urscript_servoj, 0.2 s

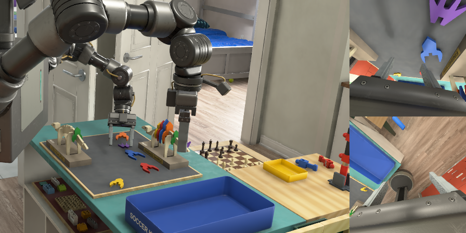R joints 137 20 -132 83 -75 45 143, 566 -264 1164, 0 0 -100, 0 -100 0, 110. L joints 36 90 -63 95 -56 30 18, 333 530 828, 7 -55 -84, 98 19 -5, 70. Torso joints 714. Camera 549 -1401 1577, 0 95 -30, 100 3 9
servoj([2.3833, 0.3522, -2.2991, 1.4504, -1.3023, 0.7885, 2.4921]) # right
rq_move(0) # right
servoj([0.6322, 1.5632, -1.0938, 1.6552, -0.9824, 0.5258, 0.3213]) # left
rq_move(93) # left
set_torso([0.714])

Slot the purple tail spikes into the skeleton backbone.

servoj([0.6483, 1.5401, -1.0709, 1.4444, -1.1038, 0.5666, 0.1389]) # left
